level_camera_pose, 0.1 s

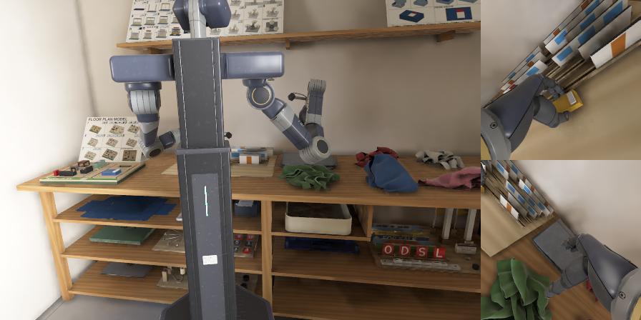R 299 254 1431, 0 100 0, -8 0 100, 96, tips 15 -12 123, 21 106 124, 4 106 125, -13 107 122, -28 104 102. L -133 444 1599, 0 100 0, -20 0 -98, 31, tips 15 -23 124, 24 -69 126, 6 -69 125, -10 -40 59, -21 -40 53. Base. Camera 477, -1 26 97, 100 3 0
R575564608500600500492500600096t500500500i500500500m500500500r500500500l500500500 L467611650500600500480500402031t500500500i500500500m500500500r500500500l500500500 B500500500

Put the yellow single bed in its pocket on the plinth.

R575563608 L467608650500600500480500402016t502478494i499511497m500510497r500499499l500500499
